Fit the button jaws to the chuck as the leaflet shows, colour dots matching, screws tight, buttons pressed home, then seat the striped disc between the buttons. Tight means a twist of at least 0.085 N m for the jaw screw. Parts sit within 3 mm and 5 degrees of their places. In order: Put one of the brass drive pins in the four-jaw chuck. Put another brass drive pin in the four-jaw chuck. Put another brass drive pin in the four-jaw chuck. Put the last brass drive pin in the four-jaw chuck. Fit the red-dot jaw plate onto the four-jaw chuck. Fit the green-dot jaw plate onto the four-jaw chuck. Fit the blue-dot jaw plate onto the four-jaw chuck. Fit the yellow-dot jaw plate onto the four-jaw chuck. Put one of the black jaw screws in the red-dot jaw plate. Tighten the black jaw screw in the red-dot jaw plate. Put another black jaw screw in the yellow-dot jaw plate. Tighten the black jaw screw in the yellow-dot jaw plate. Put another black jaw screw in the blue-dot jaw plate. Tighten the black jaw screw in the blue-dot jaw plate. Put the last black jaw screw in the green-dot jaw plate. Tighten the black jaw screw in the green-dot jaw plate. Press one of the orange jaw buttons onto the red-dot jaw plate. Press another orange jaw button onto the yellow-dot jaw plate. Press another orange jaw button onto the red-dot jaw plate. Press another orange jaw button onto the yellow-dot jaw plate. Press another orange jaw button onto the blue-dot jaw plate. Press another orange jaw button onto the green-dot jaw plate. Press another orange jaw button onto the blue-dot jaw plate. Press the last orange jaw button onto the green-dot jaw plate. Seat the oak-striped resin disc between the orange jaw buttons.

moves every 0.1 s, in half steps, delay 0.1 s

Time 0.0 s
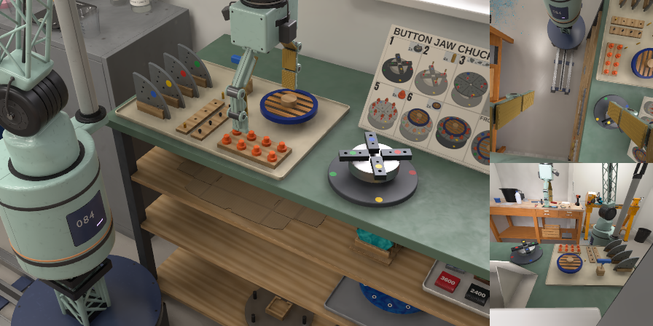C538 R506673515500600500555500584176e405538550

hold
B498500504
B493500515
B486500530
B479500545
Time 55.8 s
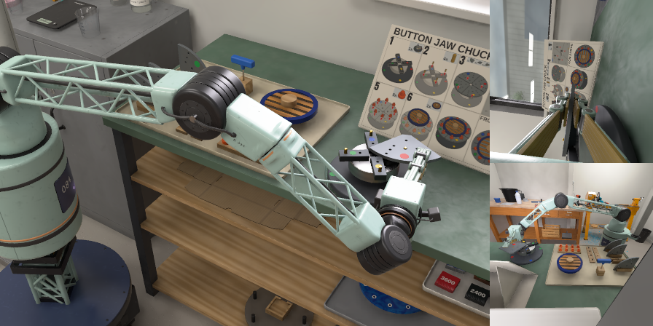C538 R601733545543500590500600500009e477668514

hold
R500500500499500503515
R500500500500500500500
hold
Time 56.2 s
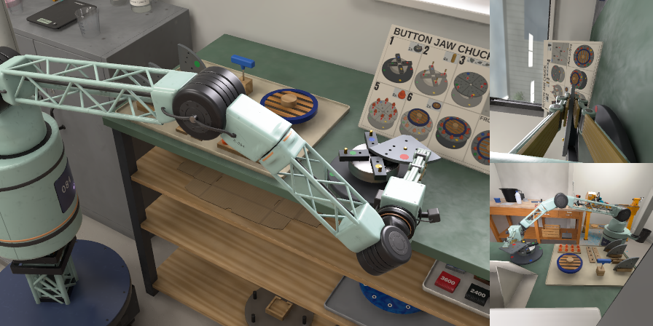C538 R601733545543500590499600500011e477668514

hold
R500500500
R494500489
R486500473
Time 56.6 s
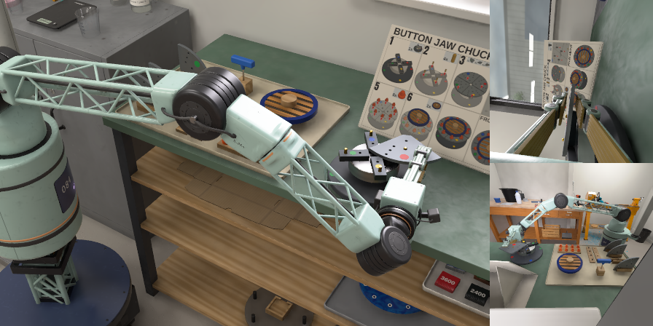C538 R601733545543500590500600500024e477668514

R477500451
R469500435
R469490435
R474476448
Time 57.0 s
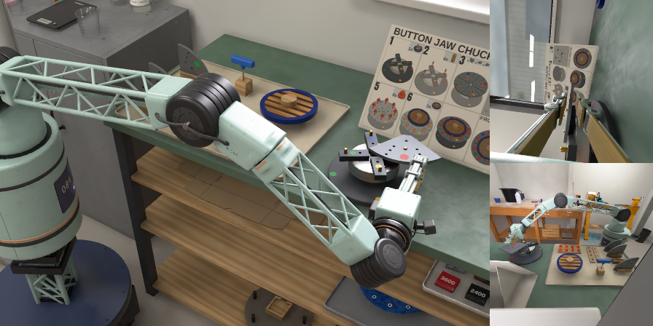C538 R596733534544500590500600500024e474669509

R483458470
R494444487
R499444498
R500454500
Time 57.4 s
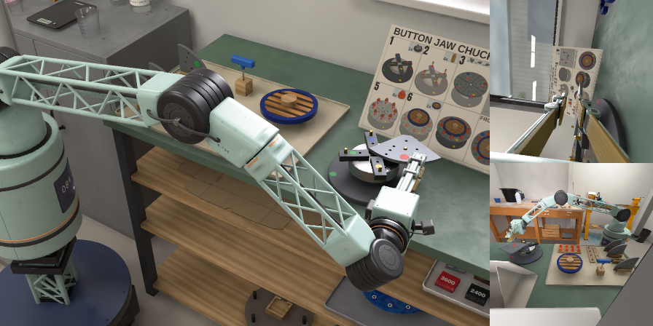C538 R593724529543500590500600500024e471664505

R500476500
hold
hold
R500500500
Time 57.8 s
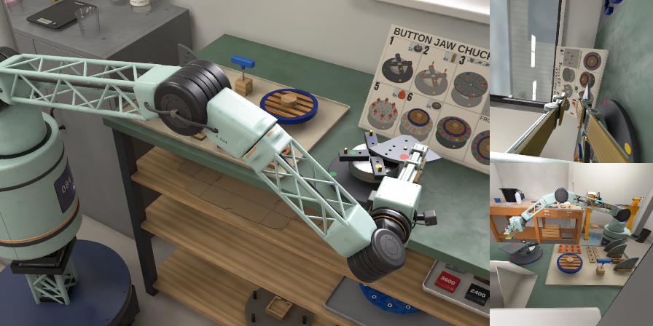C538 R593719529543500590500600500024e470659505

R500500500500500500500
hold
R500500500497500499540
R501500502494498496540
R499498504488496489540
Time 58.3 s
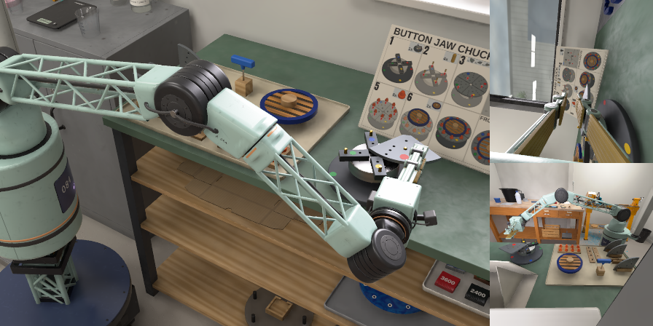C538 R593719529543500590500600499024e470659505

R501500508480492484540
R499498511474490479540
R501500510471490476540
R499498511470490474540
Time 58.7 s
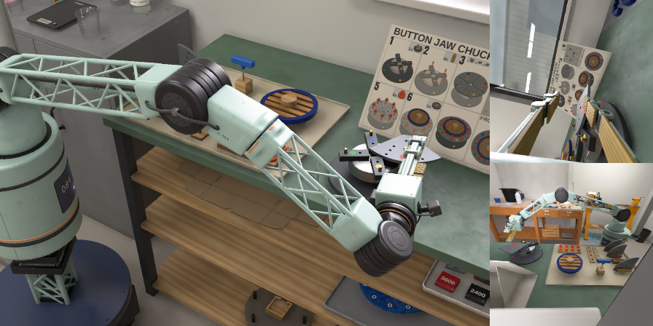C538 R593719530539507592511599487070e470658506

R499500511471488476540
R500500513471488476526
R502500512471486476500
R500498513470486474500
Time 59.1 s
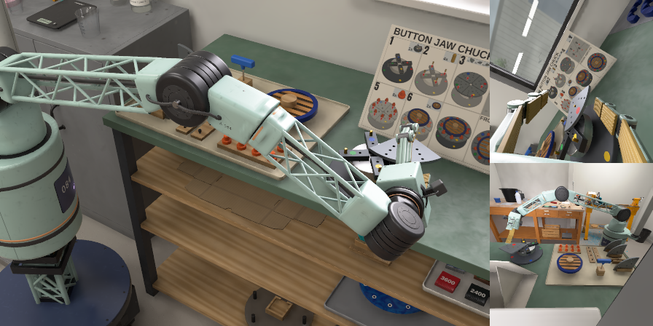C538 R593719532534519592531590470125e471655509

R499500511469484477500
R498498511471484476500
R499500511471484476500
R499500511471482476500
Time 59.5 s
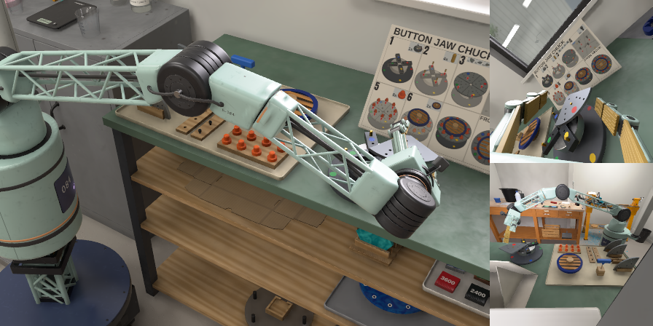C538 R593719535529532590550575457125e471651512

R501498510471482478500
R502498512471480478500
R500498513473480478500
R499500511473480478500
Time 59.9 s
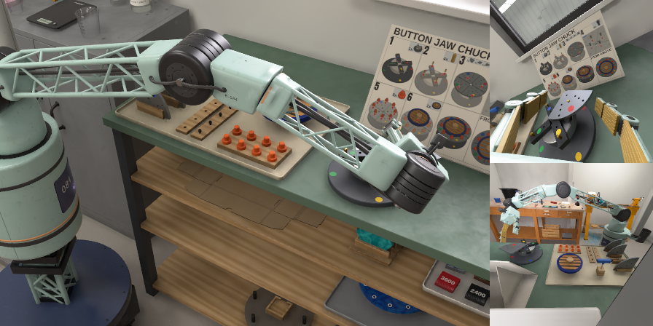C538 R593719537524545586568556452125e472647516

R499500511474478479500
R500498513472478480500
R502498512472476480500
R499496511474476479500
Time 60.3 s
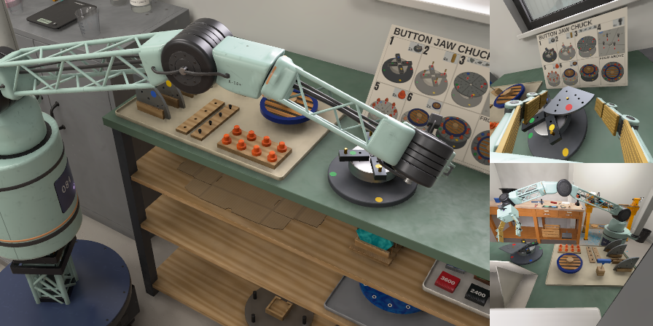C538 R593719539520556580582535456125e473643521

R501502510474476479500
R498498513475474481500
R499498511475474481500
R501500510475472481500
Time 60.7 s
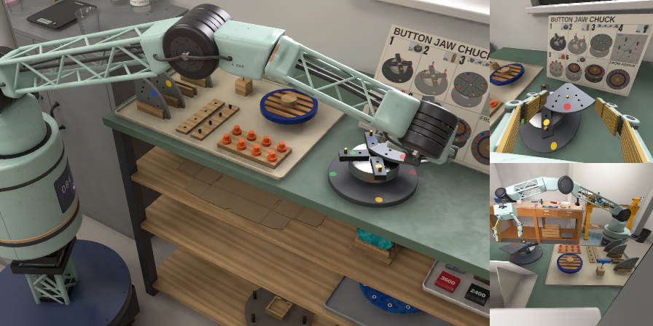C538 R593718542516567573593514467125e474639526

R499498511475472483500
R499498511475472483500
R499500511476472485500
R500498513476470485500
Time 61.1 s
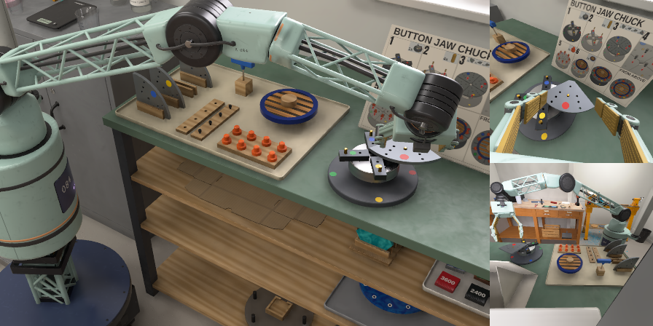C538 R593718544512576564599497485125e475635532

R502500512476470485500
R499498511476468485500
R499500511476468487500
R500498513477468489500
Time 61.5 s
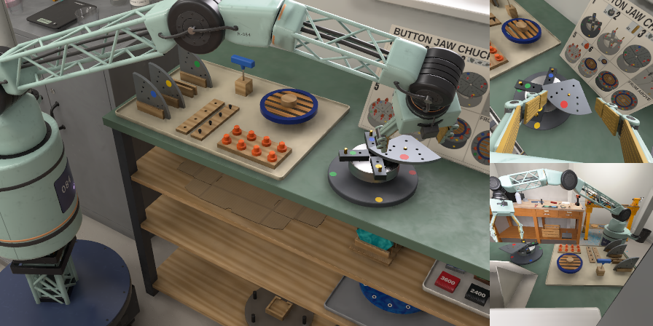C538 R593718546508584553598485509125e476631539

R499498511479468488500
R500498513479468488500
R499500511477466489500
R501500510478466491500
